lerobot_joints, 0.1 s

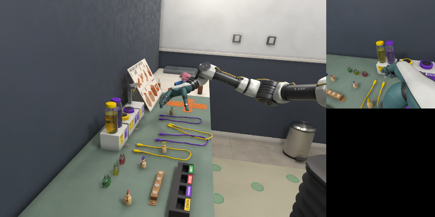R joints 30 66 70 105 -65 3, 531 -521 194, 21 70 -69, 98 -20 10, 96, tips 15 -12 123, 21 106 124, 4 106 125, -13 107 122, -28 104 102. Torso joints 299. Base. Camera 684 458 573, -10 -92 -37, -100 8 5
{"j1.pos": 29.7, "j2.pos": 65.6, "j3.pos": 70.2, "j4.pos": 105.2, "j5.pos": -65.4, "j6.pos": 2.9, "grip.pos": 100, "thumb_x.pos": 15.0, "thumb_y.pos": -12.0, "thumb_z.pos": 123.1, "index_x.pos": 21.1, "index_y.pos": 105.7, "index_z.pos": 124.2, "middle_x.pos": 4.0, "middle_y.pos": 106.3, "middle_z.pos": 125.3, "ring_x.pos": -12.5, "ring_y.pos": 106.7, "ring_z.pos": 121.6, "little_x.pos": -28.1, "little_y.pos": 104.4, "little_z.pos": 102.2, "t1.pos": 299.2, "forward.pos": 0.0, "left.pos": 0.0, "turn_left.pos": 0.0}

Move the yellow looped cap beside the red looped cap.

{"j1.pos": 30.2, "j2.pos": 65.2, "j3.pos": 70.1, "j4.pos": 104.5, "j5.pos": -65.7, "j6.pos": 3.1, "grip.pos": 100, "thumb_x.pos": 14.9, "thumb_y.pos": -12.0, "thumb_z.pos": 123.1, "index_x.pos": 21.1, "index_y.pos": 105.6, "index_z.pos": 124.3, "middle_x.pos": 3.9, "middle_y.pos": 106.3, "middle_z.pos": 125.3, "ring_x.pos": -12.6, "ring_y.pos": 106.7, "ring_z.pos": 121.6, "little_x.pos": -28.1, "little_y.pos": 104.3, "little_z.pos": 102.2, "t1.pos": 299.2, "forward.pos": -3.5, "left.pos": 3.8, "turn_left.pos": 0.4}
